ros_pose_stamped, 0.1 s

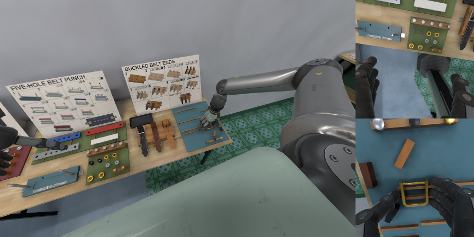R 448 -387 28, -1 2 -100, 8 100 2, 54, tips 0 -37 145, 23 35 147, 0 35 147, -23 35 147. L 400 338 347, 0 0 -100, 0 -100 0, 126, tips 0 76 145, 23 -74 147, 0 -74 147, -23 -74 147. Base. Head -22 54. Camera 123 -28 708, 54 -22 -81, -37 -93 0
right_pose: {position: {x: 0.4482, y: -0.3871, z: 0.0280}, orientation: {x: -0.039, y: -0.999, z: -0.010, w: 0.004}}
right_gripper: {position: 0.0537}
right_thumb: {thumb_x: 0.0000, thumb_y: -0.0367, thumb_z: 0.1449}
right_index: {index_x: 0.0230, index_y: 0.0350, index_z: 0.1470}
right_middle: {middle_x: 0.0000, middle_y: 0.0347, middle_z: 0.1466}
right_ring: {ring_x: -0.0230, ring_y: 0.0350, ring_z: 0.1467}
left_pose: {position: {x: 0.3999, y: 0.3381, z: 0.3468}, orientation: {x: -1.000, y: 0.000, z: 0.001, w: 0.000}}
left_gripper: {position: 0.1261}
left_thumb: {thumb_x: 0.0000, thumb_y: 0.0757, thumb_z: 0.1449}
left_index: {index_x: 0.0230, index_y: -0.0740, index_z: 0.1466}
left_middle: {middle_x: 0.0000, middle_y: -0.0740, middle_z: 0.1466}
left_ring: {ring_x: -0.0230, ring_y: -0.0740, ring_z: 0.1466}
base: {forward: 0.0000, left: 0.0000, turn_left: 0.000}
head: {pan: -0.384, tilt: 0.943}

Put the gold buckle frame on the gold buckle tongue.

right_pose: {position: {x: 0.4478, y: -0.3873, z: 0.0280}, orientation: {x: -0.039, y: -0.999, z: -0.010, w: 0.004}}
right_gripper: {position: 0.0541}
right_thumb: {thumb_x: 0.0000, thumb_y: -0.0365, thumb_z: 0.1445}
right_index: {index_x: 0.0230, index_y: 0.0342, index_z: 0.1470}
right_middle: {middle_x: 0.0000, middle_y: 0.0339, middle_z: 0.1466}
right_ring: {ring_x: -0.0230, ring_y: 0.0345, ring_z: 0.1468}
left_pose: {position: {x: 0.3997, y: 0.3381, z: 0.3468}, orientation: {x: -1.000, y: 0.000, z: 0.002, w: 0.001}}
head: {pan: -0.381, tilt: 0.944}
